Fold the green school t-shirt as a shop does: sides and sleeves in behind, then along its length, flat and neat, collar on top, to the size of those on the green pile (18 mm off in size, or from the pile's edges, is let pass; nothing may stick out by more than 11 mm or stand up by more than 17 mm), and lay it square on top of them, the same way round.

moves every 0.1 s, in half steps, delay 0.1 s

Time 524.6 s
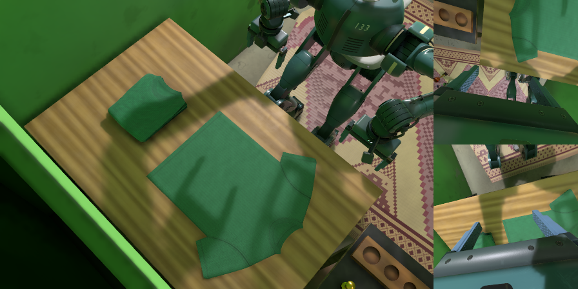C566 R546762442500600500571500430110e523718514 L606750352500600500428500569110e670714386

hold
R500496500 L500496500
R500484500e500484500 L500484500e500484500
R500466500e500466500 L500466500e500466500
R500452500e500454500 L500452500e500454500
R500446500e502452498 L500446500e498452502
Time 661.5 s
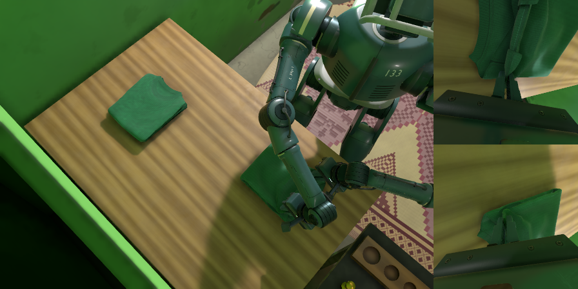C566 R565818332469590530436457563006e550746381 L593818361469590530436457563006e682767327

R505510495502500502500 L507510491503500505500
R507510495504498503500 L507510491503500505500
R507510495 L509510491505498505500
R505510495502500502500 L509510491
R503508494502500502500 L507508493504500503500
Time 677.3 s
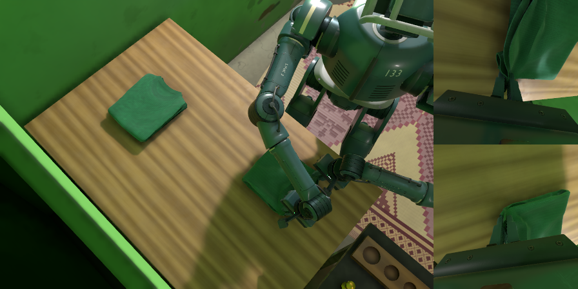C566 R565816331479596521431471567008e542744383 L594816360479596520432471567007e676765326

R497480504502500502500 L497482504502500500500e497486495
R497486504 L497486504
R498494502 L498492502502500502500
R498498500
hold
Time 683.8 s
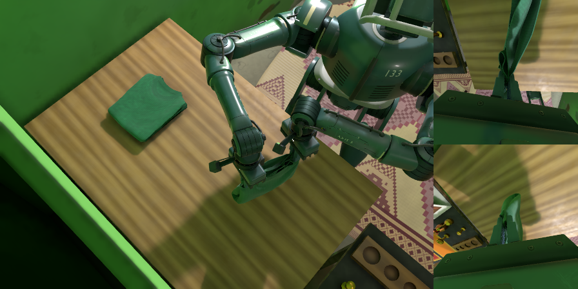C566 R528765336507599487452515587008e507722416 L564765356507599487453514587007e630717336

hold
hold
hold
hold
hold
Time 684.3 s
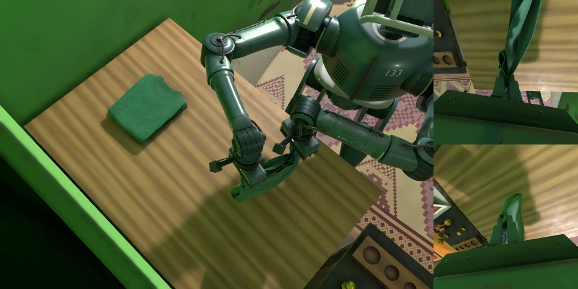C566 R528765336507599487452515587008e507722416 L564765356507599488452514587007e630718336

hold
hold
R500500500
hold
hold
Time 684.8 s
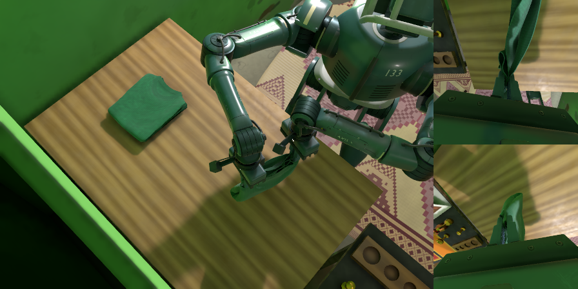C566 R528765336507599487452514587008e507722416 L564765356507599488452514587007e630718336

hold
hold
hold
R487494490496508497500 L493494481494508497500
R477490480491516495500 L486488461491516495500
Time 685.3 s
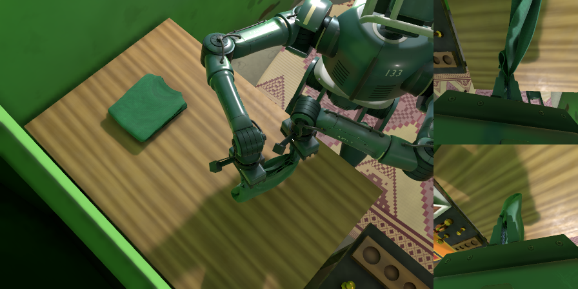C566 R528765336507599487452514587008e507722416 L564765356507599488452514587007e630718336

R471488475487520494500 L481488453489518494500
R473488476487520494500 L483490453487518494500
R476490474488518496500 L483490451486518496500
R474492474488518496500 L483492451488518496500
R476494474488518496500 L483494451488518496500e495488509
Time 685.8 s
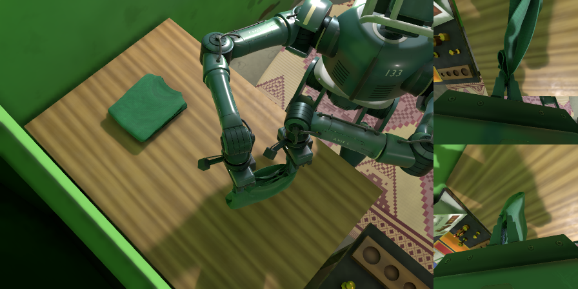C566 R522763330509597477467525591007e507723417 L560763344509597477467525591007e627716339

R478494474488516496500 L483494453488516498500
R478494474488516498500 L483494453488516498500
R480496475488516498500 L485498455490514498500
R482498475490514498500 L485498455490514498500
R482498475490514498500 L486498457490514498500
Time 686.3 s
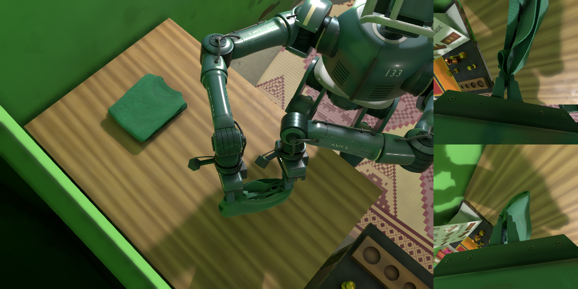C566 R516761324507594465481535592007e507723417 L556761332507594466481535592007e626714341

R484498475490514498500 L486498457490514498500
R486498476490514498500 L486498459490512500500
R488498476490512498500 L486498459490512500500
R488498476492512499500 L488500462492512499500
R487498478492512501500 L490500462492510499500
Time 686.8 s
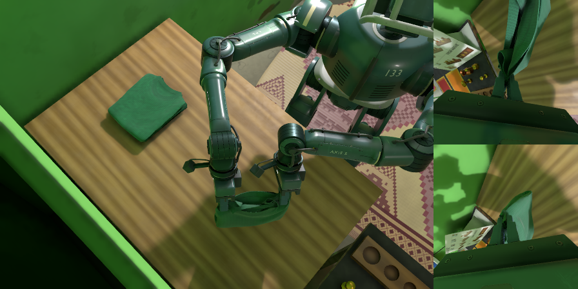C566 R512761317504590457493543590007e507724415 L552761320503590457492543590007e625715341

R490500476492510501500 L489500464492510501500
R489500478494510499500 L489498466492510501500
R491498478494510499500 L491498466494510501500
R491498480494508501500 L491498468494508501500e500496502
R493500483494508501500 L492498470494508501500
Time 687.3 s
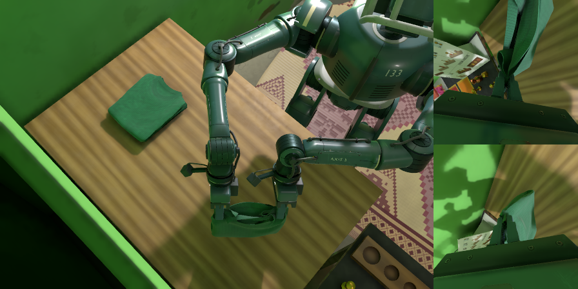C566 R509760311500587452501548587007e509725412 L549761311500587452501548587007e624716341

R494500485494508499500 L492498474494506499500
R494500485496506499500 L493500477496506499500
R494500485496506499500 L495500479496506501500
R496500489 L497500481
R497500493498504500500 L498500490498502500500
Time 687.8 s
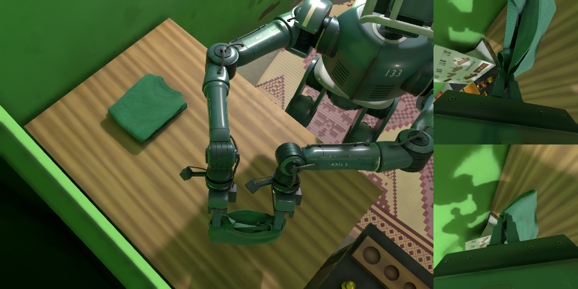C566 R507760307497585448506552585007e510725410 L548760304496585448506552585007e624717341

hold
hold
hold
hold
hold
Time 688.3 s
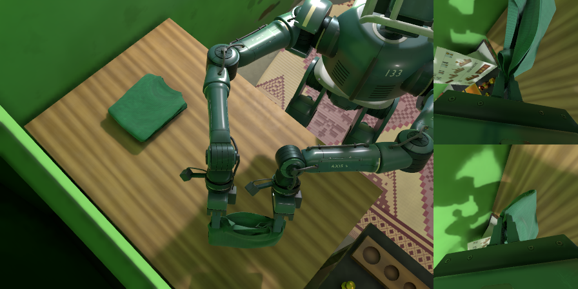C566 R507760306496585447507553585007e511725409 L547760303496585447507553585007e623717341

R500500502
R500498502
hold
hold
R500500500
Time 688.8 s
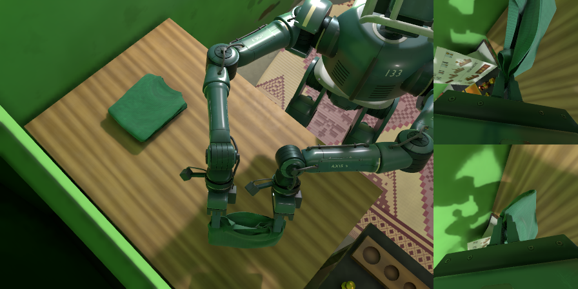C566 R507760306496585447507553585007e510725410 L547760303496585447507553585007e624717341

hold
hold
hold
hold
hold
hold
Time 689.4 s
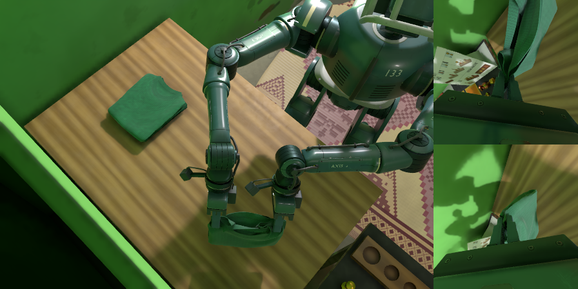C566 R507760306496585447507553585007e510725410 L547760303496585447507553585007e624717341

hold
B500498494
B500493484
B500487471
B500482459
B499478448
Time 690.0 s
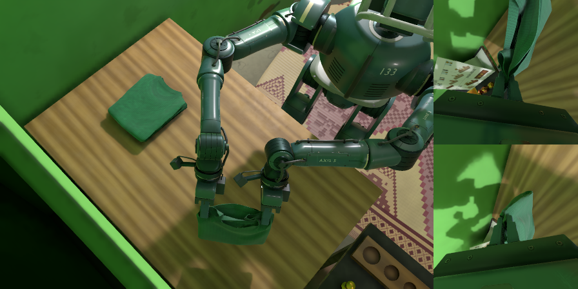C566 R496760315493585448512553584007e507725416 L537760309493585448512553584007e617717343

B498474438
B498471431
B498469425
B498468422
B498467421
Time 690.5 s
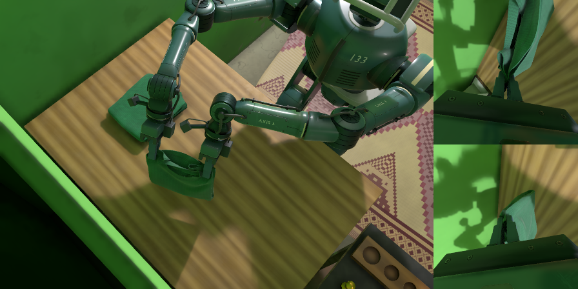C566 R459760360480585451532553579007e494725453 L497761344481585451532553579007e585717356

B498467422
B498469425
B498472432
B499474438
B499478447
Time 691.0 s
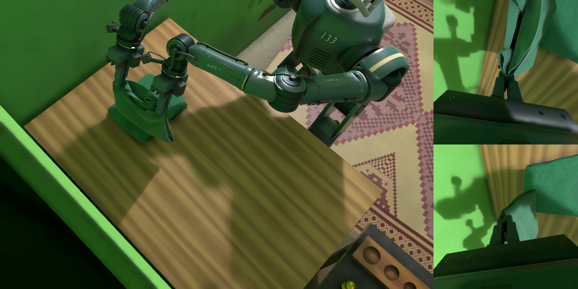C566 R431760418468585458552553567007e491725499 L464760393468585458552553567007e551717382

B500483458
B500488470
B500492482
hold
hold
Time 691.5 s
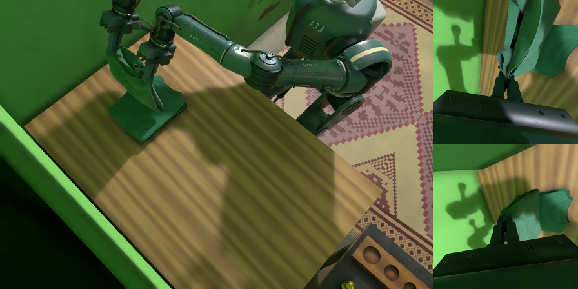C566 R424760446463585462560553560007e494725523 L453760417463585462559553561007e537717398

hold
hold
hold
hold
hold
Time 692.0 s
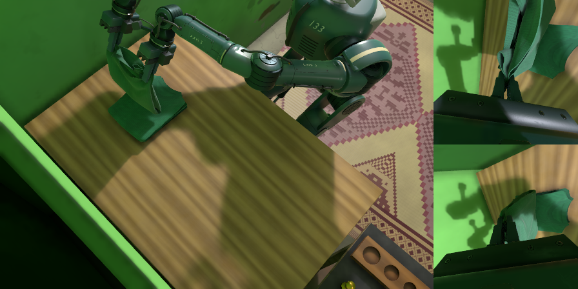C566 R425760446463585462559553560007e494725523 L454760417463585462559553561007e537717398

hold
hold
hold
hold
hold
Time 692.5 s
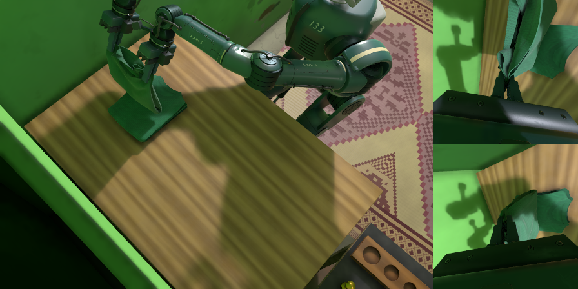C566 R425760446463585462559553560007e494725523 L454760417463585462559553561007e537717398

hold
hold
hold
hold
R497500493498500502500 L499500494498500502500
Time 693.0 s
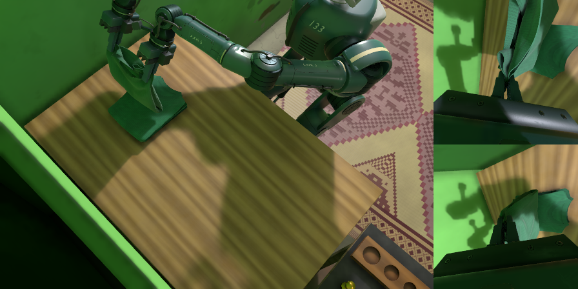C566 R425760446463585462559553560007e494725523 L454760417463585462559553561007e537717398

R494500487497500504500 L496500489497500504500
R491502480497500504500 L493500483497500504500
R491502478495500505500 L489500478495500505500
R488500476493500505500 L488500476493500507500
R486500474493500507500 L488500474493500507500
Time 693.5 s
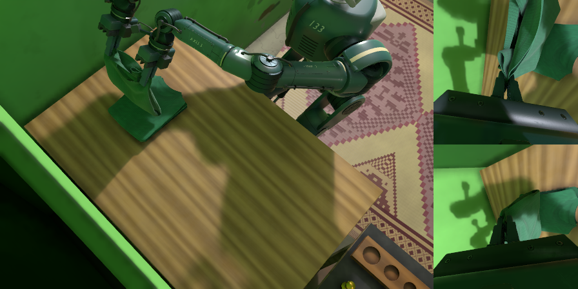C566 R423761441460582459557557559007e493726521 L452761413460582459557557559007e537717396

R485502469493500507500 L486502472493500507500
R485502469493500507500 L485502469493498507500
R483502467491500507500 L485504469493498507500
R483502469491500507500 L483504469493500507500
R483504467493500507500 L483504469493500507500
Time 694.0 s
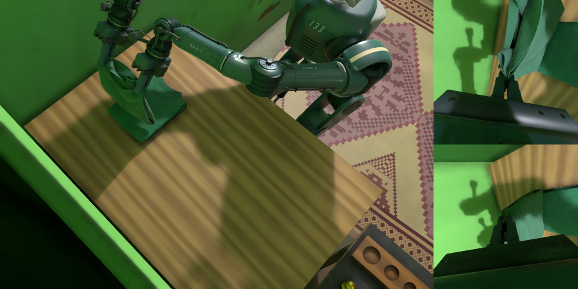C566 R418761433456577454553564555007e493728515 L448761405456577454553564556007e537718394

R481506469493500507500 L483504469493498507500
R481508469493500507500 L482506471493498507500
R482510473493500507500 L482510473493500505500
R484512473493498507500 L484512475493500505500
R484514475493498505500 L485514477495500505500
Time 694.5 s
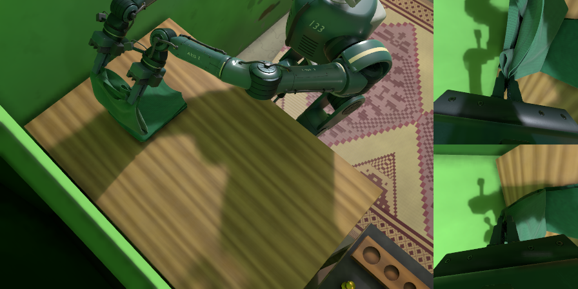C566 R414763426452571449549570552007e493731507 L443763397452571449549570552007e537721393

R483514477495500503500 L485514479495500505500
R487512480495500503500 L487512480495498505500
R490512484495500503500 L490512484
R491510491497500504500 L491510491498500502500
R495504493
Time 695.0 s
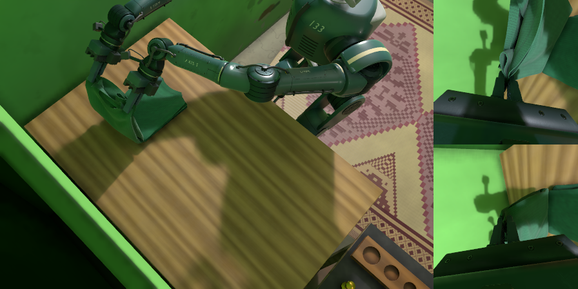C566 R410767420450568446546574549007e494734500 L440767392450568446546574550007e536724393

hold
hold
hold
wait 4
L500500498
hold
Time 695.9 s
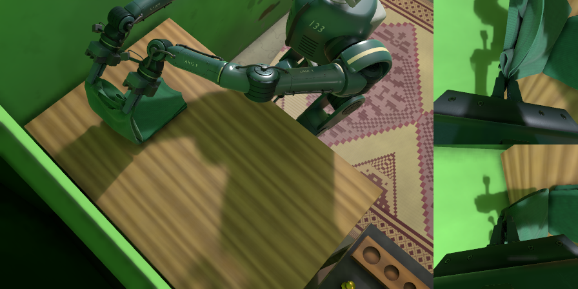C566 R410767420450567446545574549007e495735499 L440767392450567446546574549007e536725394

L500500500
hold
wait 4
R502504502 L504504503
R505510505 L505510505
R507516509 L507516507
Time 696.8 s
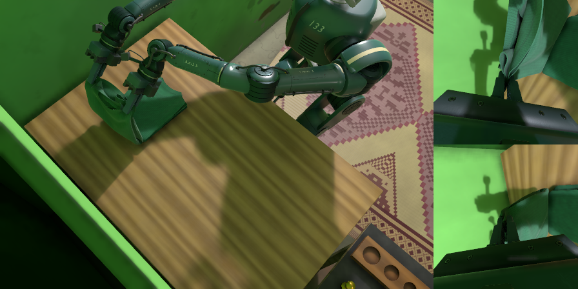C566 R410767420450567446545574549007e495735499 L440768393450567446546574549007e536725393

R508518511 L509518509e503498496
R510520512 L512520512e503494496
R512522514 L512520512e503500494
R514522516 L514522514
R516524517 L516524517
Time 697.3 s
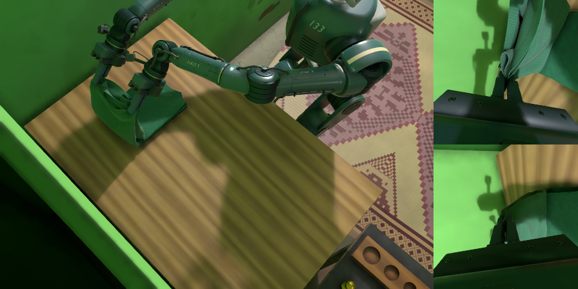C566 R413773423450567446545574549007e493737506 L443773395450567446546574549007e536725392

R517524519 L517524519
R517524519500500498500 L519526519502500498500
R517524521 L519526519
R519526519502500498500 L519524521
R519526521 L519524521500500498500
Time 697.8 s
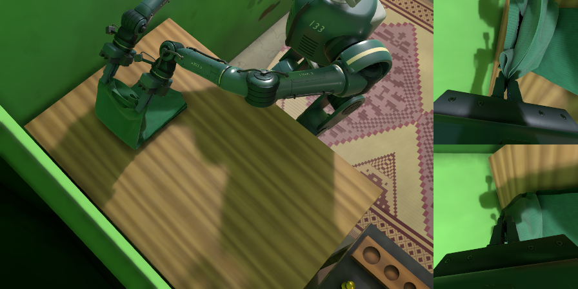C566 R417779428450568446546573550007e493739515 L447779400450568446546573550007e537726391

R517522519 L517524519
R517524519500500498500 L517524519502500498500
R518524517 L517524519
R515522519502500498500 L516522517502500498500
R514518516502500498500 L514520514
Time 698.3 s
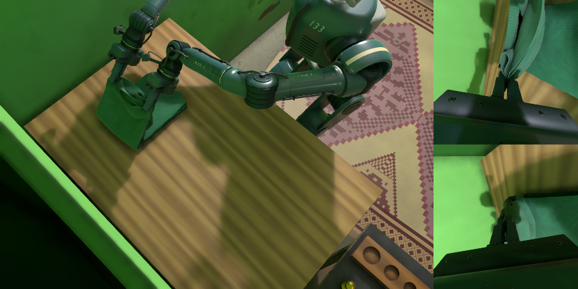C566 R422786433451569447547572551007e493741523 L452786405451569447547572551007e536728390

R512516514 L514516514502500498500
R512516512500500498500 L512514514
R509514509 L508512511e499500504
R507510509502502498500 L507510509500500498500e499498506
L505506505
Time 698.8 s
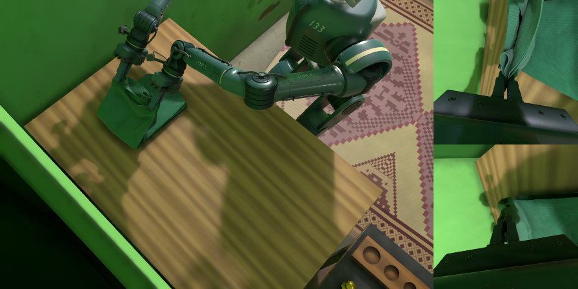C566 R425790436452570447548571552007e494743527 L455790409452570448548571552007e536730391

R502500500500500500500 L502502500
R500502500
hold
hold
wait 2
R503502505 L504502503
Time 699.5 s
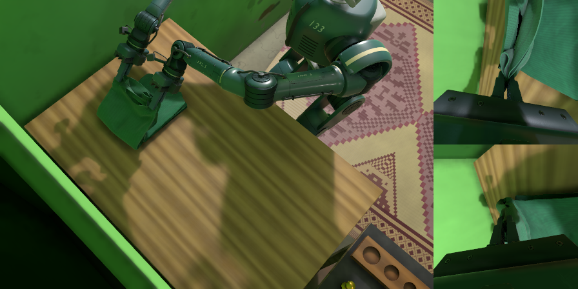C566 R426790437452571448548571552007e494743528 L455790409452571448548571552007e536730391

R507506507 L507506507
R509510509 L511510510
R510512512 L512512514
R512512514 L514514514
R516514517 L514516516
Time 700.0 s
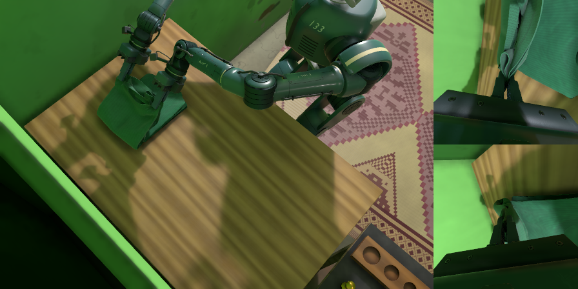C566 R428792439452571448548571552007e494744530 L458792412452571448548571552007e536730391

R516516517 L516518517
R516518517e505500521 L518518517
R517520519 L517518519
R517520519 L517520519
R517522521 L517522519
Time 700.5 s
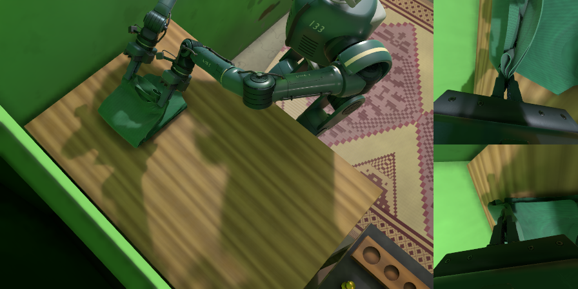C566 R432797444452571448548571552007e495744536 L462797416452571448548571552007e536732393

R517522519 L519522519
R517522519 L519522521
R517522519 L517522519
R515522519 L516522517e498506510
R514522516 L516522517e498502512
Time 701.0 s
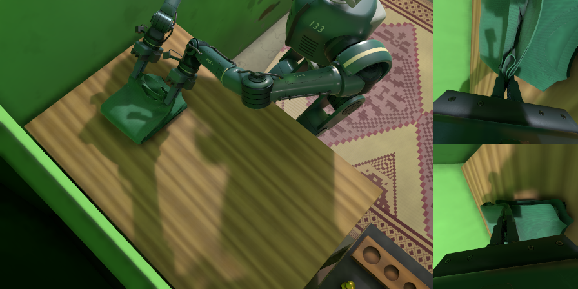C566 R437803449452571448548571552007e498747542 L467803421452571448548571552007e535736395

R514520516 L514520516e496506512
R514520514 L512520514
R510518512 L511518510
R509516509 L511516510
R509514507 L509514509
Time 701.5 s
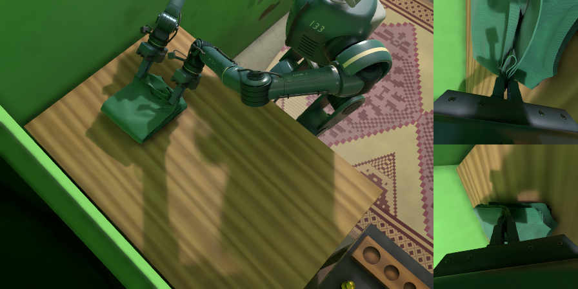C566 R440808453452571448548571552007e499749546 L470808425452571448548571552007e534738397

R507512507 L507512507
hold
R500502502
hold
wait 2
R502502500 L502502502
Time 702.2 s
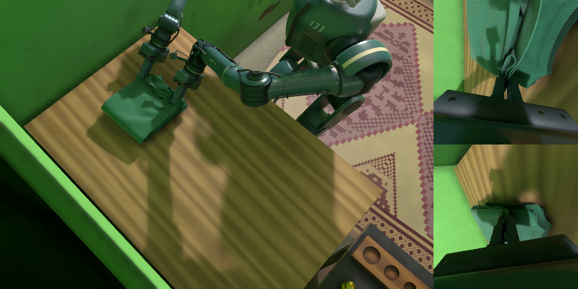C566 R441810454452571448548571552007e500750547 L471810426452571448548571552007e534739398

R504506503 L503506505
R503508505 L503508505
R503508507 L503508505
R503508505 L505508505
R503508505
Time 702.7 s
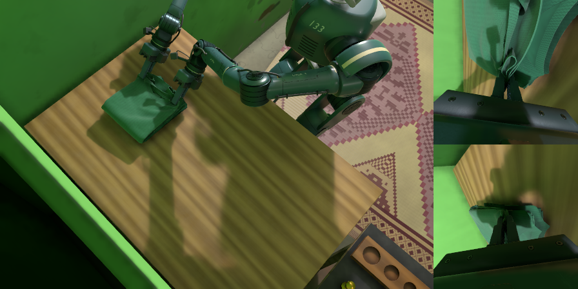C566 R442812454452571448548571552007e501751548 L472812427452571448548571552007e534740399

L502504502
hold
hold
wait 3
R502502502502500500508 L500500500500500500508
hold
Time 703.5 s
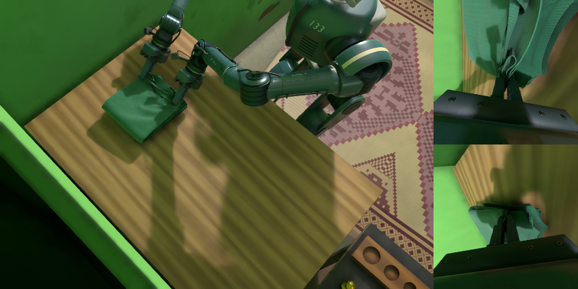C566 R442812455452570447548571552007e501751548 L472812427452571448548571552007e534741399

hold
hold
hold
hold
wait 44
R500500500500502500509 L500502500500500500509
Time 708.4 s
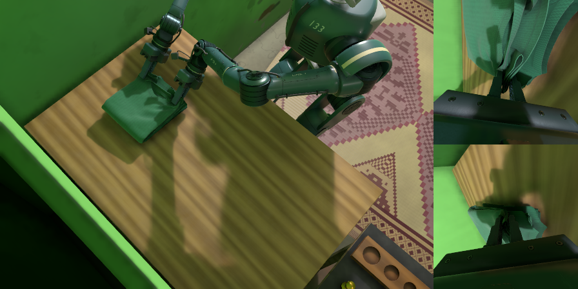C566 R442812455452571448548571552015e501751548 L472812427452571448548571552015e534741399

hold
R500502498500500500500
L502504500
hold
hold
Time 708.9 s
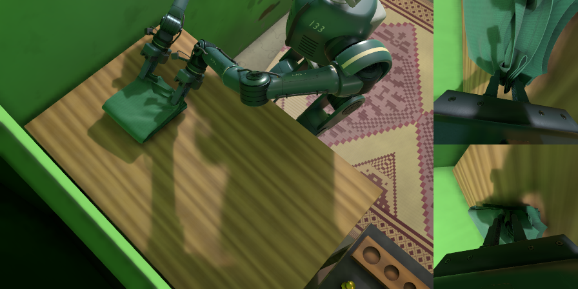C566 R442813455452571448548571552024e501752548 L472812427452571448548571552024e534741399

R500498502 L502500502
R503494505 L505496505
R507490507 L507492507
R509486509e502488510 L509486509
R509484509e502486510 L509484509
R510484512 L510484512
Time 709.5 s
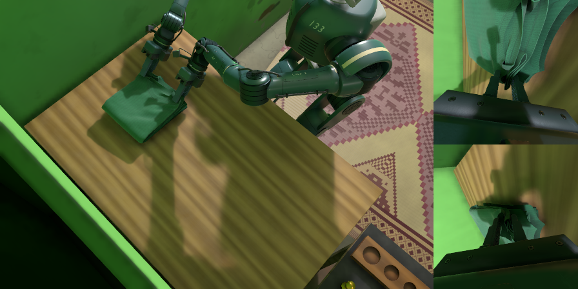C566 R444810456452571448548571552024e501750550 L474810429452571448548571552024e534740399

R512484512 L510482512
R512482512502500498500 L512482514502500498500
R512480514505500495500 L514480514505500495500
R512480514507500493500 L514478512507500493500
R512480514509500491500 L510478512509500491500
